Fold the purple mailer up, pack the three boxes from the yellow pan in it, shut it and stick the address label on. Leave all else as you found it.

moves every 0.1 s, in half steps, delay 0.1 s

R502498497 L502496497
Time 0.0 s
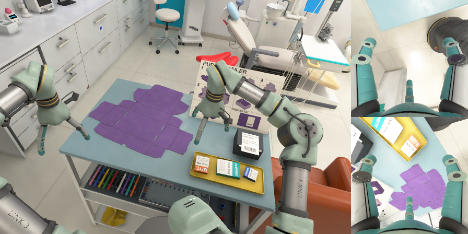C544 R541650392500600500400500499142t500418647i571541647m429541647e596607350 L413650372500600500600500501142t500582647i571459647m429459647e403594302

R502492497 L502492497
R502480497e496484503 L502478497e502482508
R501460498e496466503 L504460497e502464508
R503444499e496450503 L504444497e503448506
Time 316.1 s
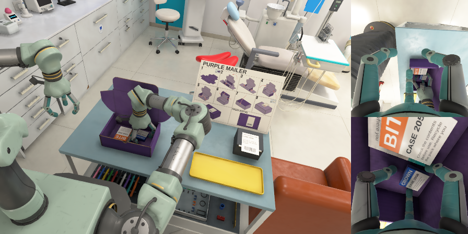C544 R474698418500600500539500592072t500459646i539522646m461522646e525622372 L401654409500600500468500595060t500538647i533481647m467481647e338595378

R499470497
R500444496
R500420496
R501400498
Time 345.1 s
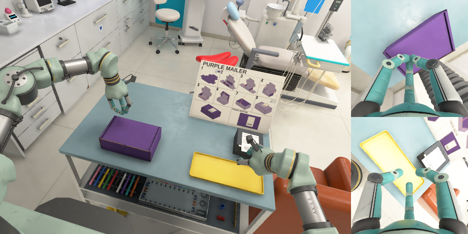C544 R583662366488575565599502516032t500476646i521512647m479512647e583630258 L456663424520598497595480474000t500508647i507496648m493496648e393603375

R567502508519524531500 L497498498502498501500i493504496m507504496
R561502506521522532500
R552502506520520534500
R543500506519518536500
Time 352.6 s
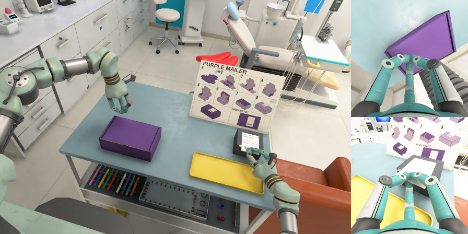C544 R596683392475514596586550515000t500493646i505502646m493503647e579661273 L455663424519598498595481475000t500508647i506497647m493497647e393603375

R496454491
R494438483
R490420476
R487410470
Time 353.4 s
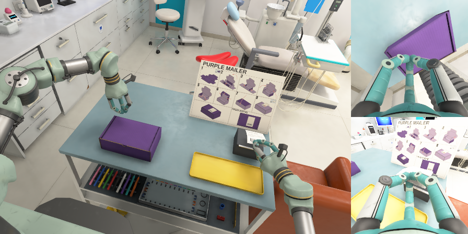C544 R594658384476514596586550514000t500493646i505503646m493504647e583646261 L455663424519598498595481475000t500508647i506497647m493497647e393603375

hold
hold
hold
R452502503504500500500
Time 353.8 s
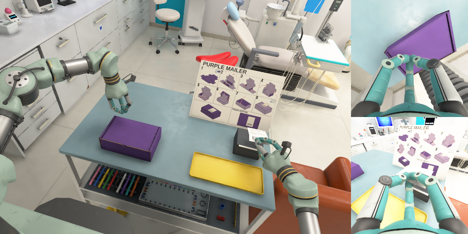C544 R594656384475514596586550515000t500493646i505503646m493504647e583645261 L456663424519598498595481475000t500508647i506497647m493497647e393603375

R408508508508500502500
R374514512509500505500
R371516513509500505500
R371516513509500505500
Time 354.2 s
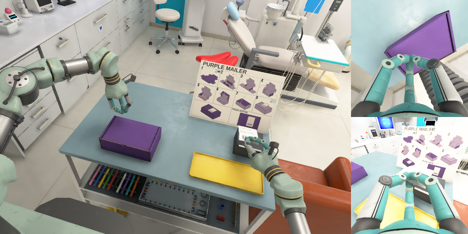C544 R578658385475510596585550516000t500493646i505503646m493504647e582647259 L455663424519598498595481475000t500508647i506497647m493497647e393603375

R373516514509500505500
R374512512
R371508513501500503500 Li496503497
R371498513
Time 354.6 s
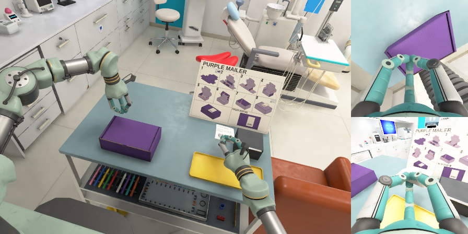C544 R555661388475505597583552518000t500493646i505503646m493504647e582651263 L456663424519598498595481475000t500508647i506497647m493497647e393603375

R371498513496500503500e498504561
R372498511495500502500
R371500513495500502500
R371496513496500500500
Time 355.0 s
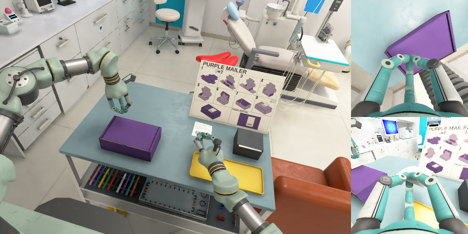C544 R532661391476507597583554517000t500493646i505503646m493504647e581653275 L455663424519598498595481475000t500508647i507497647m493497647e393603375

R373496514496500500500
R373492514491500500500
R373488514488500500500
R371484513485500498500
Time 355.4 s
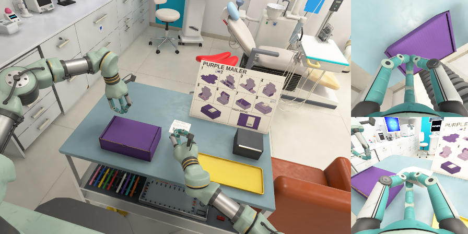C544 R509661394476511596582555515000t500493646i505503646m493504647e575657294 L455663424519598498595481475000t500508647i507497647m493497647e393603375

R371486513485500498500
R373484514485502498500
R373484514485502498500
R374482512483500497500
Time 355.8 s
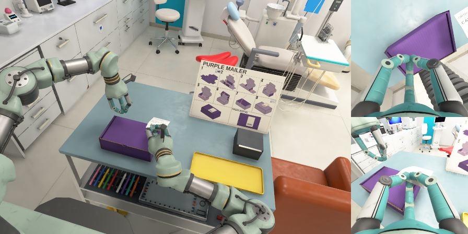C544 R486659397476520595583556509000t500493646i505503646m493504647e562657318 L455663424519598498595481475000t500508647i507497647m493497647e393603375

R381484512485500498500
R418488507489500499500
R460494503
R492496498
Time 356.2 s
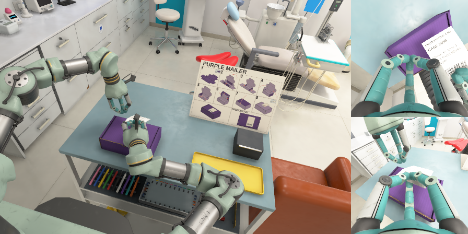C544 R467657399476529593583555505000t500493646i505503646m493504647e549655333 L455663424519598498595481475000t500508647i507497647m493497647e393603375

hold
hold
hold
hold
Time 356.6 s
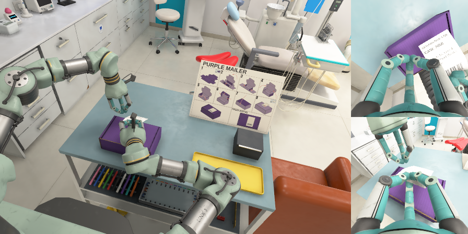C544 R467657399476529593583555504000t500493646i505503646m493504647e548655333 L455663424519598498595481475000t500508647i507497647m493497647e393602375

R499520502489500503500
R503542504478500506500
R503554506473498508500
R503550504478498506500e505514491
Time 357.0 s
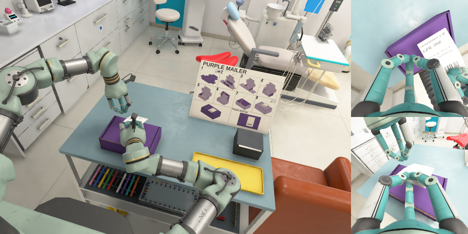C544 R467663400475536590582557500000t500493646i505503646m493504647e549655332 L455663424519598498595481475000t500508647i507497647m493497647e393603375

R500540500486498504500e502520492
R499532497
R499524497
R499522497
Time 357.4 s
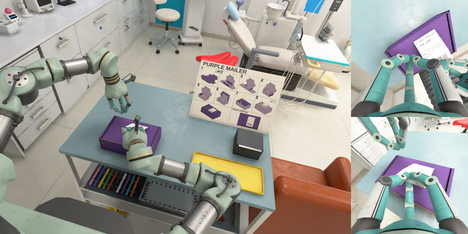C544 R468670400473542587581559496000t500493646i505503646m493504647e549659331 L455663424519598498595481475000t500508647i507497647m493497647e393603375

R499514497
hold
hold
hold
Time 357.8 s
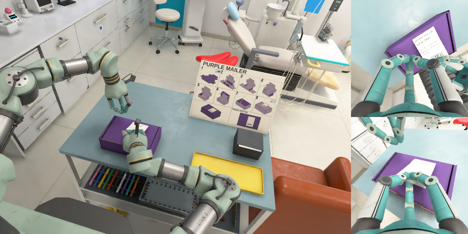C544 R468673400473542587581559496000t500493646i505503646m493504647e550660330 L455663424519598498595481475000t500508647i507497647m493497647e393603375

L525514489
R497496496 L551530483
R496498495 L573542476
L572540478
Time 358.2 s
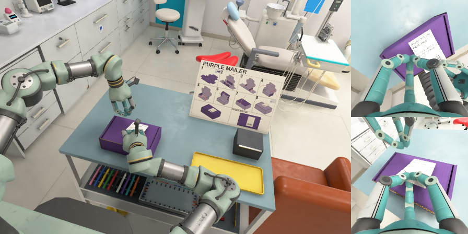C544 R467673400473542587581559496000t500493646i505503646m493504647e549660330 L463668422519598498595481475000t500508647i507497647m493497647e398605376

R497498496500502500500 L549526482499500497500
hold
hold
hold
